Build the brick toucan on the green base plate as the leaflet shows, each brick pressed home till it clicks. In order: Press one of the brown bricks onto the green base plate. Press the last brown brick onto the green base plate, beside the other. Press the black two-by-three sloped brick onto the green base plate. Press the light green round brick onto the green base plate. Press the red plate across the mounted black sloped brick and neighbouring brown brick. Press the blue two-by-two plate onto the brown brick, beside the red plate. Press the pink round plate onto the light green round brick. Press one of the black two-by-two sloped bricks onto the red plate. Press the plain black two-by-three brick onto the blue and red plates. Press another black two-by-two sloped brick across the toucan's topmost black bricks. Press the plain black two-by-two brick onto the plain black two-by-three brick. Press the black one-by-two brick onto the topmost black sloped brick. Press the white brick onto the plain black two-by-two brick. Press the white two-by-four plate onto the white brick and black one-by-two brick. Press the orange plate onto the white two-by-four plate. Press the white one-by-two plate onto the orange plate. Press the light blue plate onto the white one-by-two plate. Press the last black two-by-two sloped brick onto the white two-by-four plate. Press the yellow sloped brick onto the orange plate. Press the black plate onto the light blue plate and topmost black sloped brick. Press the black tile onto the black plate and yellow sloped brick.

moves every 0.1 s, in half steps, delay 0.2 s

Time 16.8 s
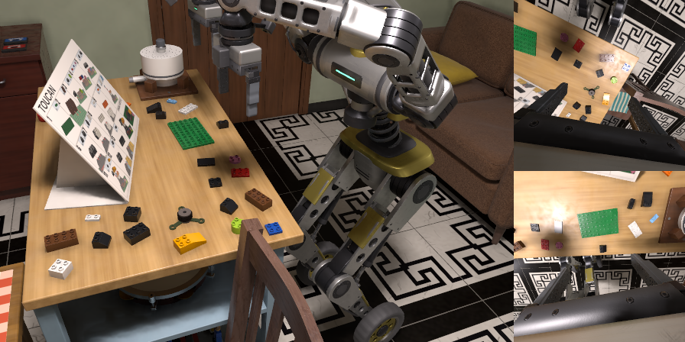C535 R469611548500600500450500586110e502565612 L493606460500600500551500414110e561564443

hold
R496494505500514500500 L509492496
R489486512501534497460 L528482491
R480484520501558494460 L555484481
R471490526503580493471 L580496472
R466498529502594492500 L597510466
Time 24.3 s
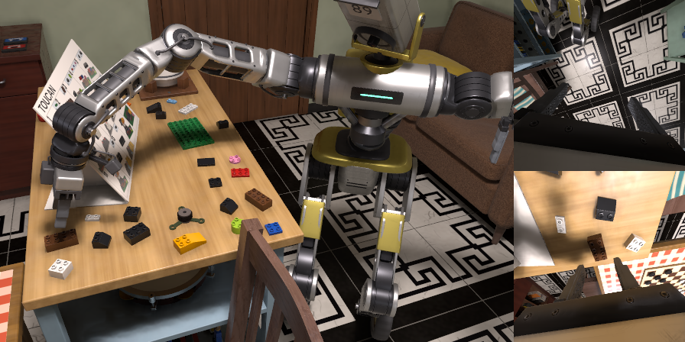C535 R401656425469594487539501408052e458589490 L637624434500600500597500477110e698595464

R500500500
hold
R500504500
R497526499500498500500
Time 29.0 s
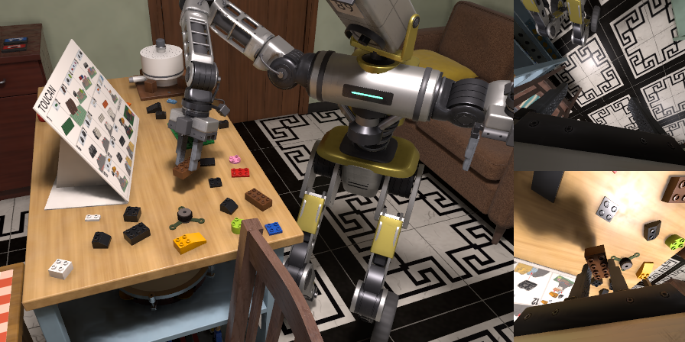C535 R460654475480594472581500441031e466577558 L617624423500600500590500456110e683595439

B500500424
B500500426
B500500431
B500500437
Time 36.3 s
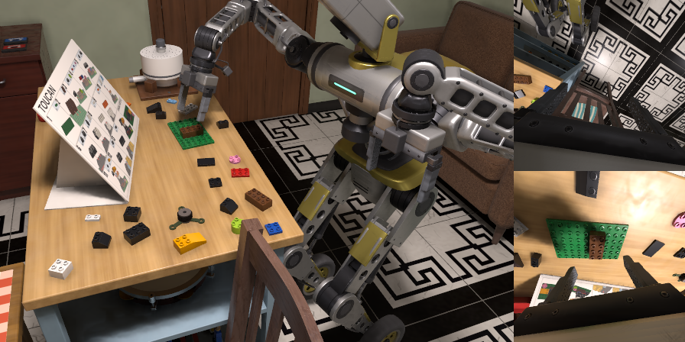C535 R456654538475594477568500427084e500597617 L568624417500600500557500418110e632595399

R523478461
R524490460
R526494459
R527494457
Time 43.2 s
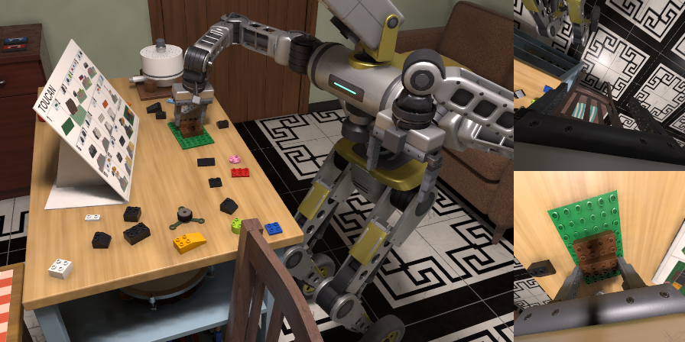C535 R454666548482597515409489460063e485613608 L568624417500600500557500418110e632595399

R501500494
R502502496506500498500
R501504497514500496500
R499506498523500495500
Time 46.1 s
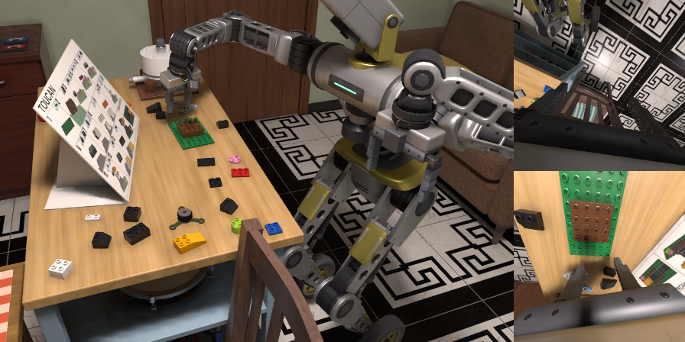C535 R442656558484598514438501422052e489613612 L568624417500600500557500418110e633595399

R446500564495412482500
R444506568500416481500
R451514560502430484500
R468522542503452491500
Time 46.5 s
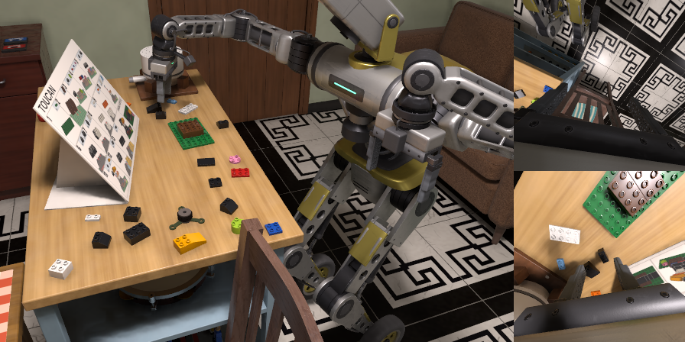C535 R431655570491600500491500400052e492613614 L568624417500600500557500418110e633595399

R484520523502474496500
R494510509502490499500
R498504501
hold
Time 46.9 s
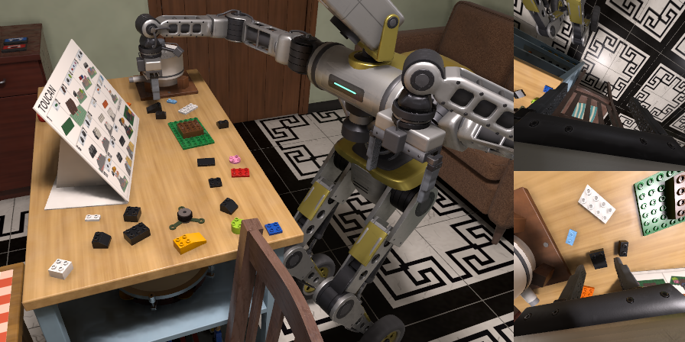C535 R424659580500600499528499404052e488613611 L568624417500600500557500418110e633595399

hold
hold
R500526500
R501550502500502500500
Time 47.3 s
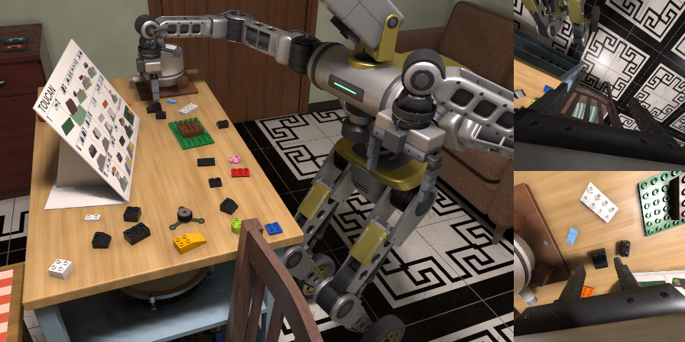C535 R423660580500600500529500404052e488613611 L568624417500600500557500418110e633595399

R501554502
R500542500
R500524500
hold
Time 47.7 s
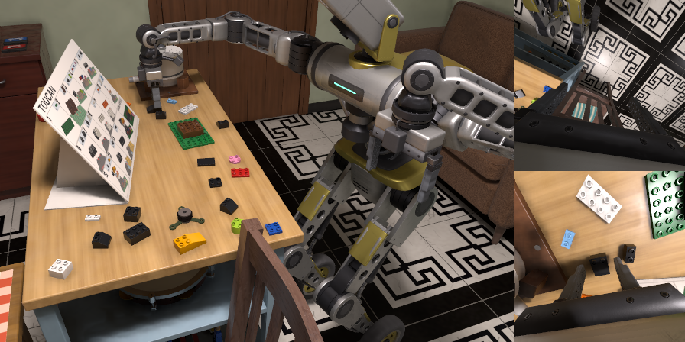C535 R423668580500600500528500404052e488614611 L568624417500600500557500418110e632595399

hold
R500500500500500500467
hold
hold
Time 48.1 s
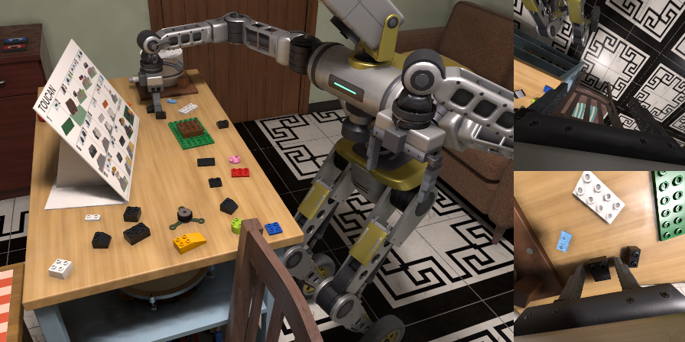C535 R423671580500600500528500404052e488614611 L568624417500600500557500418110e632595399

hold
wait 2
R504478495500496500500
R510456486500488500500
R530452459500466500500
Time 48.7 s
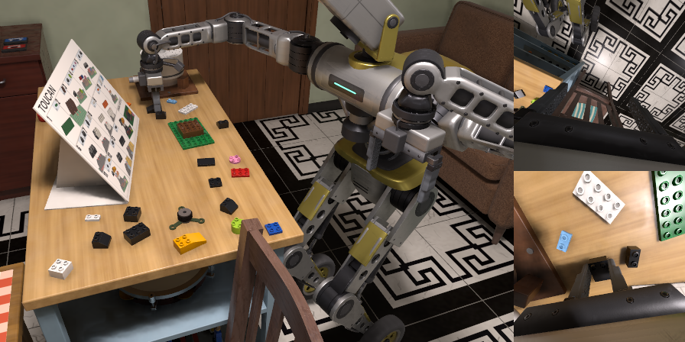C535 R423671580500600500528500404031e488614611 L568624417500600500557500418110e632595399

R551460431500442500500
R561470418500420500500
R564480415499408498500
R564488415501402497500
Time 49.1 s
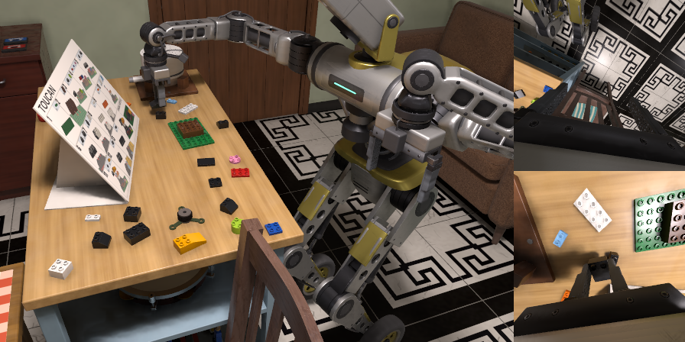C535 R431661569499600500558501418031e489613612 L568624417500600500557500418110e632595399

R563490416502402499500e484492482
R563492414499402498500e477488479 Le503498501
R565494413499404498500e474488471
R561502418500418500500
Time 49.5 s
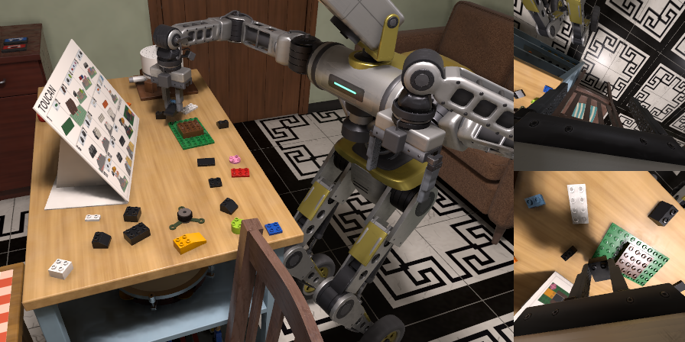C535 R444658553500600501595501469031e487613610 L568624417500600500557500418110e633595399

R555510426500434500500
R538520449499456498500
R520524473499476498500
R508516490499490498500
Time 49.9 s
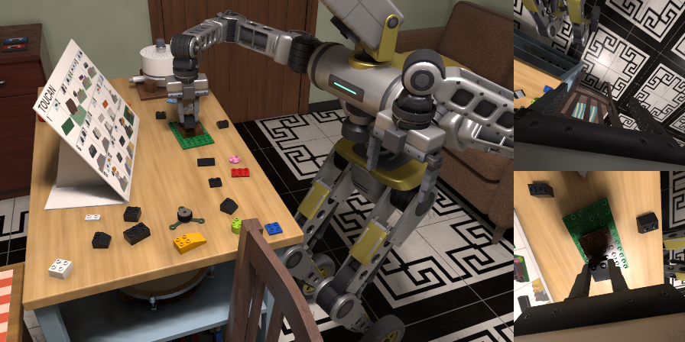C535 R458659534499600500594500535031e480611602 L568624417500600500557500418110e633595399

hold
R500500500
hold
hold
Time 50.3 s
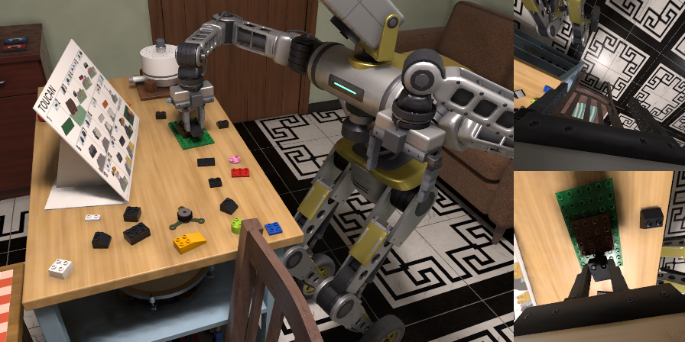C535 R460662532500600500591500542031e479611601 L568624417500600500557500418110e633595399

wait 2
R503506501507502515500
R507514503515502526500
R506522501512500523500
R503524501506500513500
R500518500
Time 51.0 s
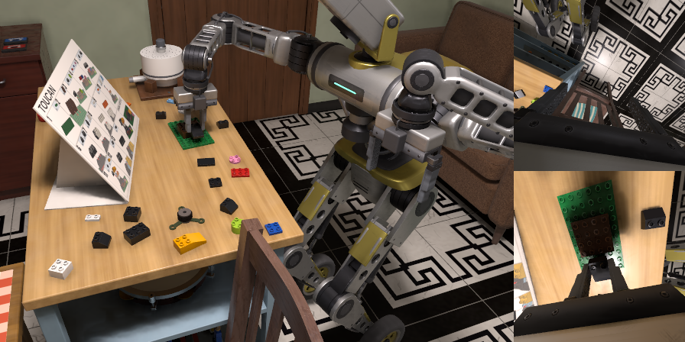C535 R460663532491599505591506541031e478611600 L568624417500600500557500418110e633595399

R498510501
R496504500
R494502499
R496500500
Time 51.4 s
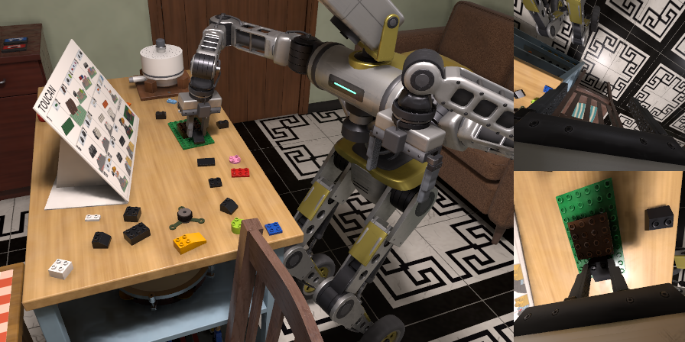C535 R461667532485599508590511541031e478612599 L568624417500600500557500418110e633595399

R496500505
R499502506498500494500
R499504503493500485500
R500508500490500480500
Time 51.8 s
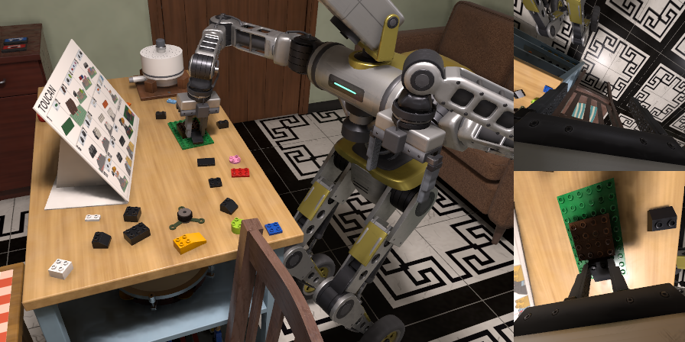C535 R459667532485599508590510541031e478612599 L568624417500600500557500418110e633595399

R500510500487500480500
R501520502494500487500
R502530503501500494500
R502530503
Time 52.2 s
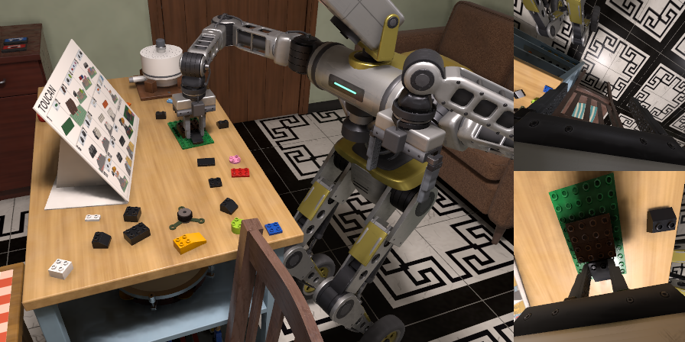C535 R459668533499600500591501541031e480613602 L568624417500600500557500418110e633595399

hold
R501512502
R500502500499500498500
R500498500
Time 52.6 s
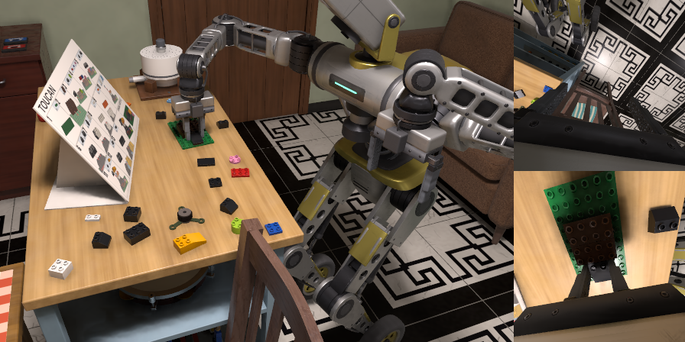C535 R459670533500600501591500541031e479613602 L568624417500600500557500418110e633595399

hold
hold
hold
R500500500500500500511
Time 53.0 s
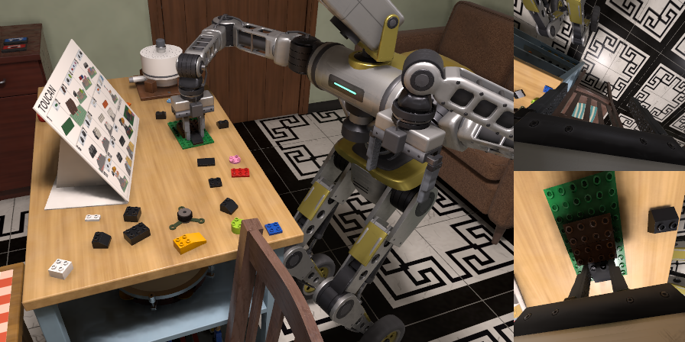C535 R459670533500600500591500541031e480613602 L568624417500600500557500418110e633595399

hold
hold
hold
R500486500
R500464500
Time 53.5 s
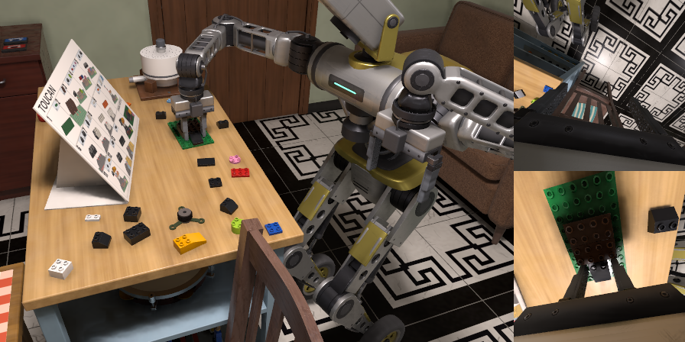C535 R459670533500600500591500541042e480613602 L568624417500600500557500418110e633595399

R507448481500496500510
R518444448500488500500e471476459
R529456417500480500500e456472433
R536472398501474502500e450474408
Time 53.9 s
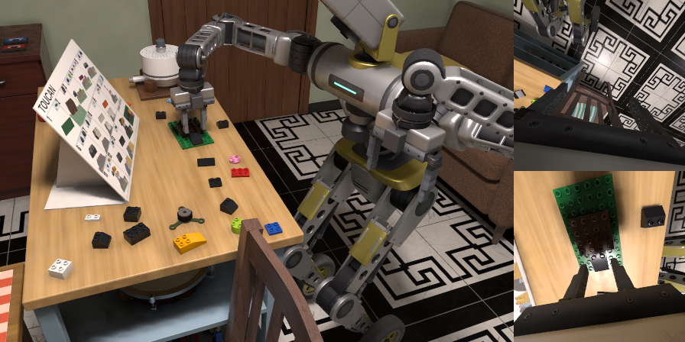C535 R461660527500600500590500544042e477610598 L568624417500600500557500418110e633595399

R538486390500468500500e453478395
R540492386500464500500
R540494386500462500500
R540496386500460500500
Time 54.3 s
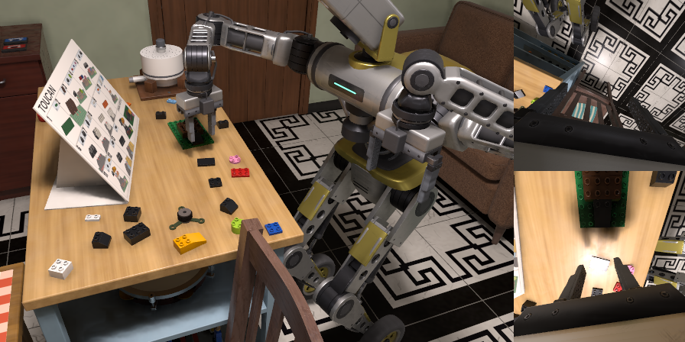C535 R469655504500600501577500564052e467605576 L568624417500600500557500418110e633595399

R540498386499460498500
R540496386497458499500
R540496388498458501500
R540496388498460501500e521490386
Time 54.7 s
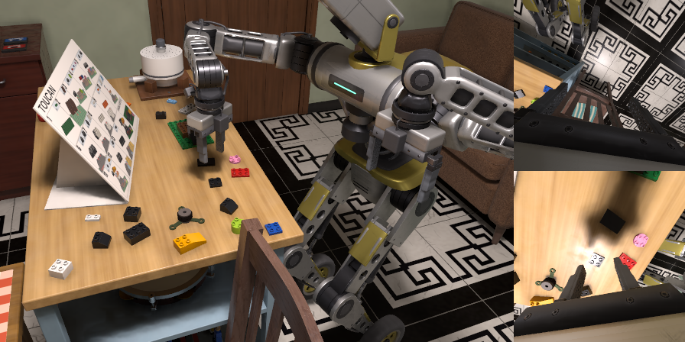C535 R477655482500600501557499582052e464604556 L568624417500600500557500418110e633595399

R540498386498462501500
R539500387498464501500
R537506392500470500500
R534512402500476500500
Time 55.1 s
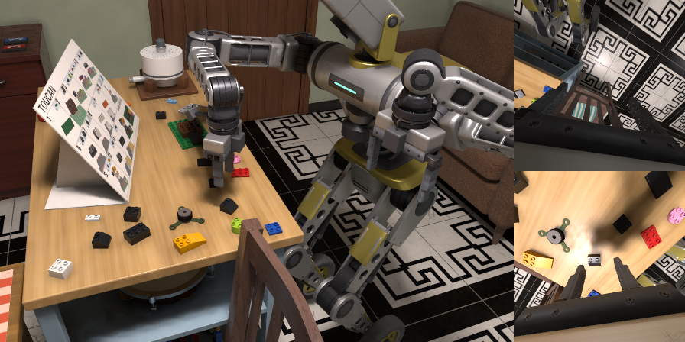C535 R486654457500600500531500595052e469602530 L568624417500600500557500418110e633595399

R525518424497482499500
R514526452497488499500
R504522476498494501500
R501510490
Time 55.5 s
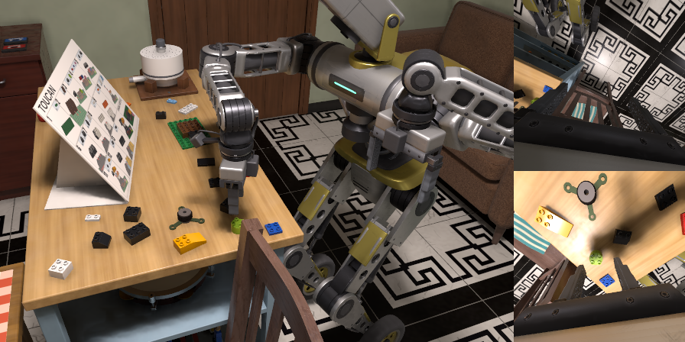C535 R493657439500600500514500599052e479604510 L568624417500600500557500418110e633595399

R499502498
hold
hold
hold
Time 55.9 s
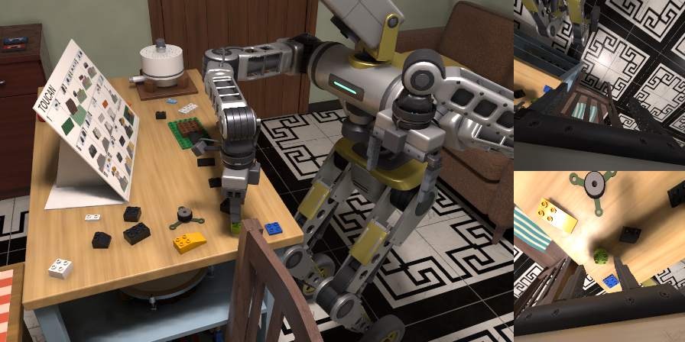C535 R493659437500600500512500599052e481606508 L568624417500600500557500418110e633595399

R500484500500482500500
R501470502500464500500
R500482504500452500500
R500504504500446500500
R499518503500456500500
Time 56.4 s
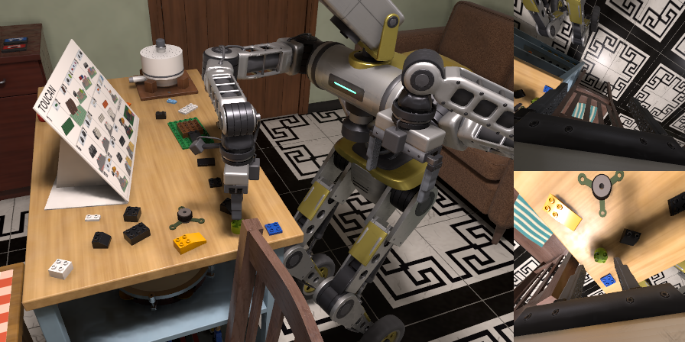C535 R494655437500600500495500600052e481604508 L568624417500600500557500418110e633595399

R501522502500470500500
R501516502500484500500
hold
hold
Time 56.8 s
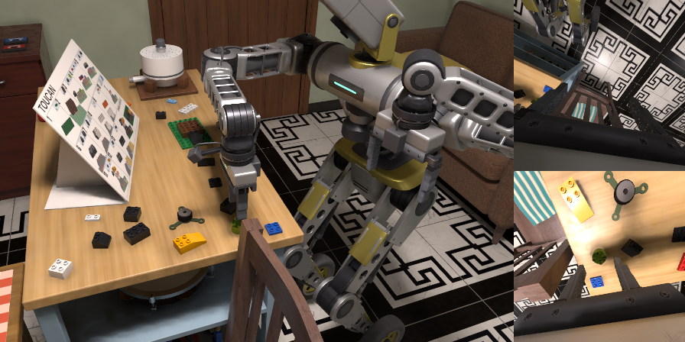C535 R494658437500600500467500595052e480606509 L568624417500600500557500418110e633595399

hold
R503526501500494500500
R506550501500488500500
R503554501500490500500
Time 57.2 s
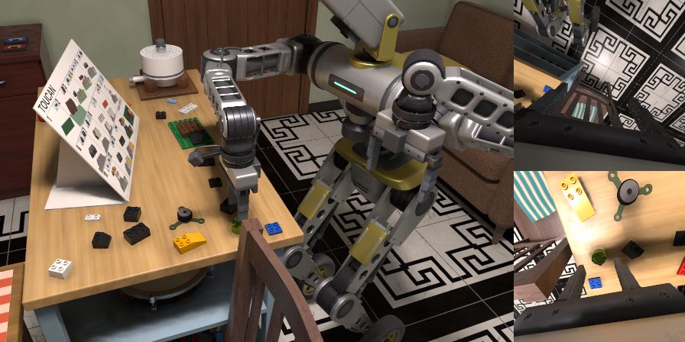C535 R494660438500600499465501594052e480607509 L568624417500600500557500418110e633595399

R503542501500494500500
R500524500
R500508500
hold
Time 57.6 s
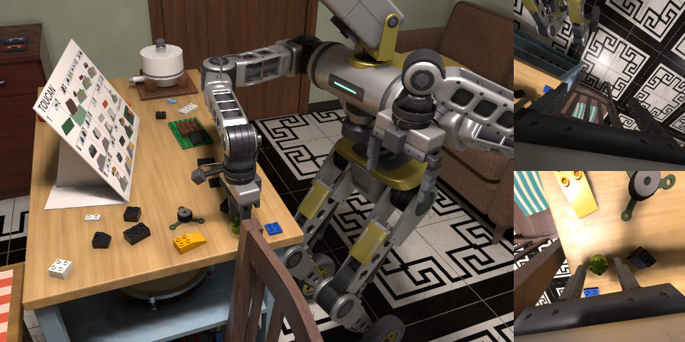C535 R494670438500600500459500591052e480612509 L568624417500600500557500418110e633595399

R500500500500500500467
hold
hold
hold
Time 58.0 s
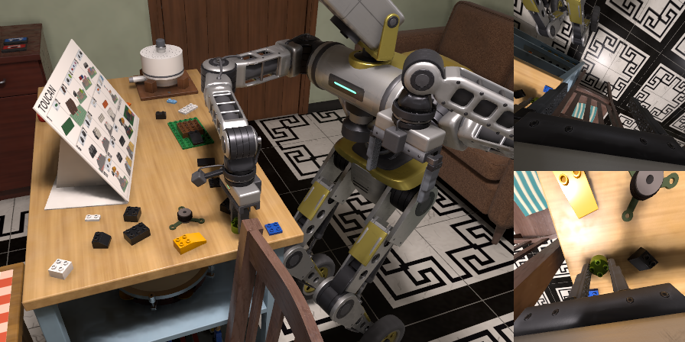C535 R494671438500600500459500591031e480613509 L568624417500600500557500418110e633595399

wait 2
R498476508500502500500
R494454520500504500500
R483452554500508500500
R472462590502510499500
R466470610502514499500
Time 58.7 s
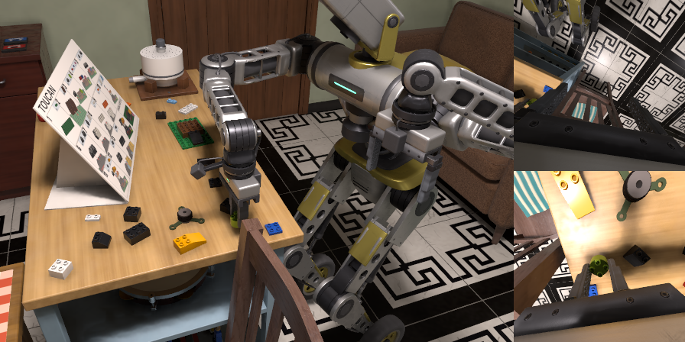C535 R494666440500600500460500592031e478610511 L568624417500600500557500418110e633595399

R464478617502518499500
R463484619502520499500
R464486621502522499500
R464486621502522499500e485490624
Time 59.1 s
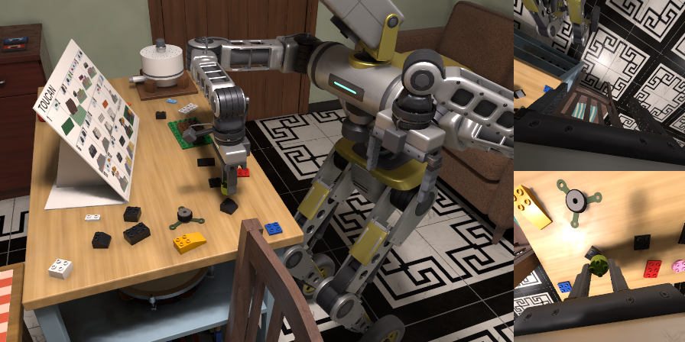C535 R487659461500600499469500595031e468606531 L568624417500600500557500418110e633595399

R463488619500524500500
R463488619502524499500
R463486619502524499500
R464486621502526499500
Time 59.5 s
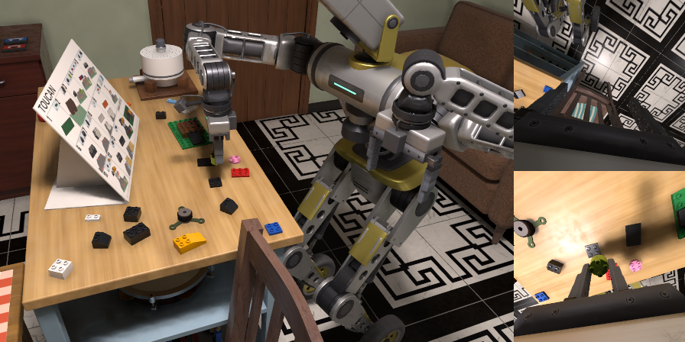C535 R479656487500600499486501599031e464605558 L568624417500600500557500418110e633595399

R464488621502526499500
R461488620503524501500
R463488619501524502500
R463488619500524500500
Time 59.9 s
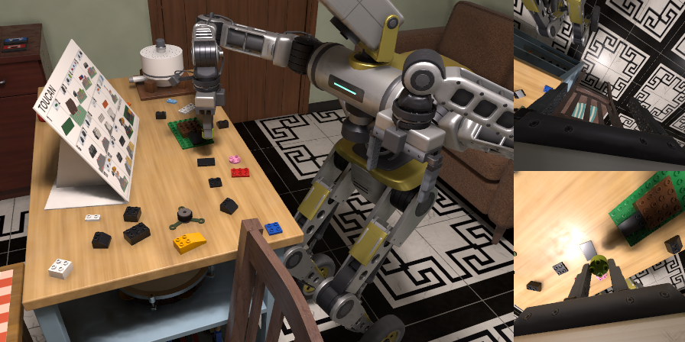C535 R471653513500600499505501600031e470607585 L568624417500600500557500418110e633595399

R463492619502522499500
R462506618503520501500
R465526611503518501500
R473550591500516500500
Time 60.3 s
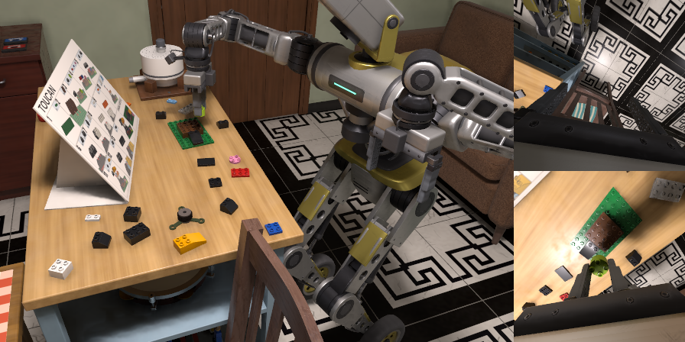C535 R463650539500600499522501598031e484611607 L568624417500600500557500418110e633595399

R480570565500512500500
R490566535501508502500
R494548513
R498524501500502500500
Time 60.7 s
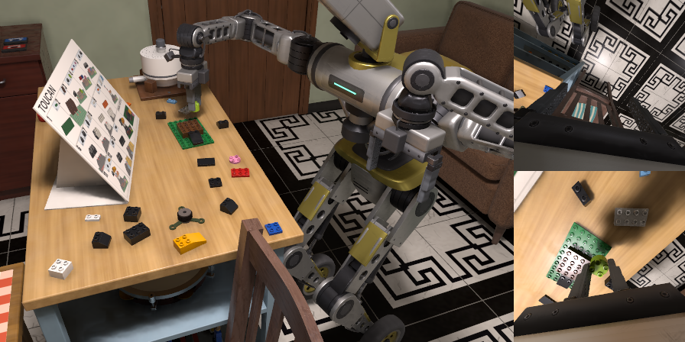C535 R457660559500600499533500594031e498614618 L568624417500600500557500418110e633595399

R500508500
hold
hold
hold
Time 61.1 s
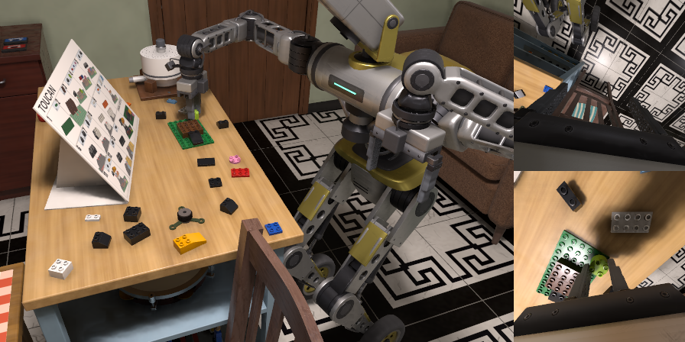C535 R456667561500600500535500594031e499615619 L568624417500600500557500418110e633595399

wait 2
R499502498
R496504498500498500500
R496506498
R499504498
R503502501
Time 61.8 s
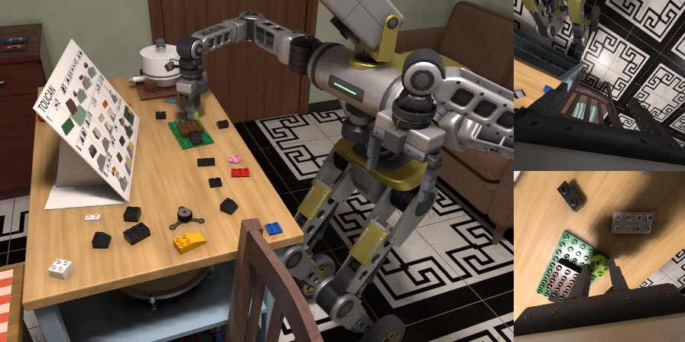C535 R456668561500600500535500594031e499615619 L568624417500600500557500418110e633595399

R502502503
hold
R497500502
R496500500
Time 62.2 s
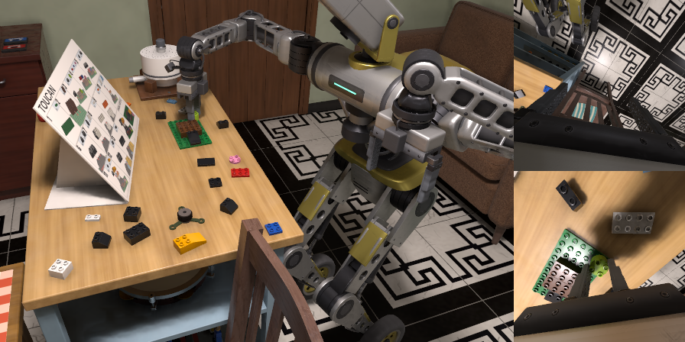C535 R456668561500600500535500594031e499615619 L568624417500600500557500418110e633595399

R498500497
hold
R502502496
R503506501
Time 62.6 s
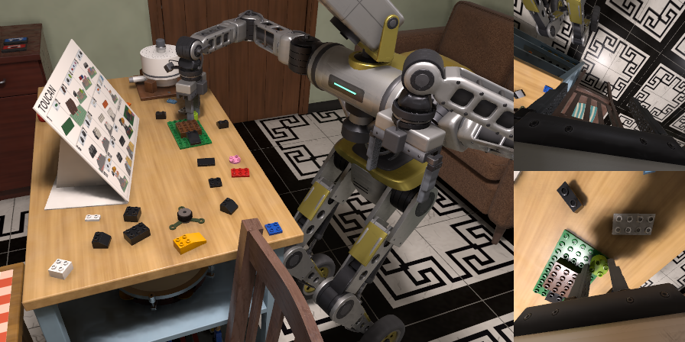C535 R456668561500600500535500594031e499614619 L568624417500600500557500418110e633595399

R502512503502500499500
R502518503
R505522504502500496500
R505520504
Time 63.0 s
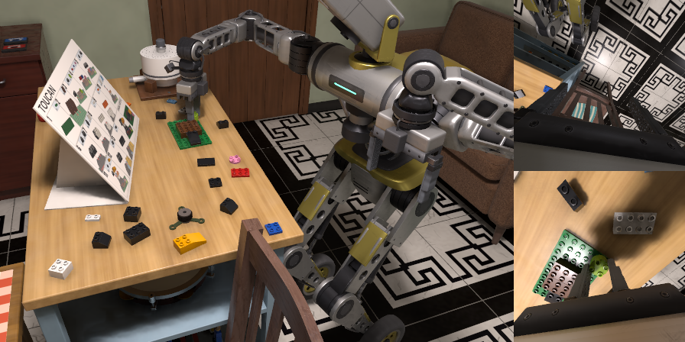C535 R456669561500600500535500594031e499614619 L568624417500600500557500418110e633595399

R505518504
R502510503501500497500
R501504502
R501502502
R501502502500500500500
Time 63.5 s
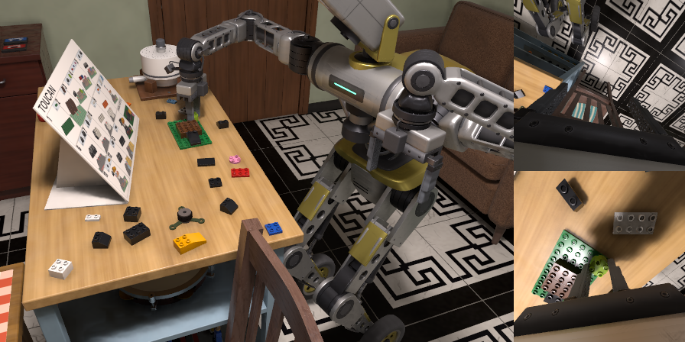C535 R456669561500600500535500594031e499614619 L568624417500600500557500418110e633595399

hold
hold
R501502502500500500511
hold
hold
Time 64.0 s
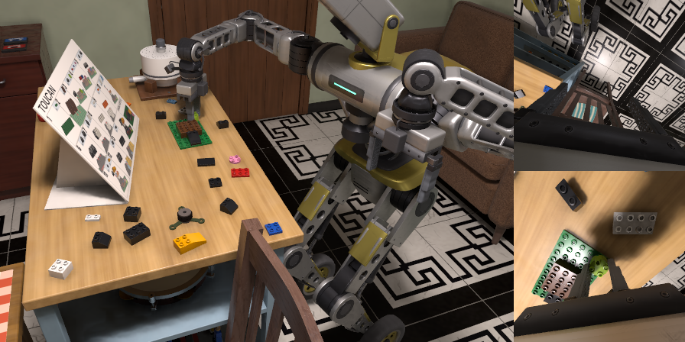C535 R456669561500600500535500594031e499614619 L568624417500600500557500418110e633595399

hold
R500494500
R500474500
R503452493500500500504
R517446463500496500500
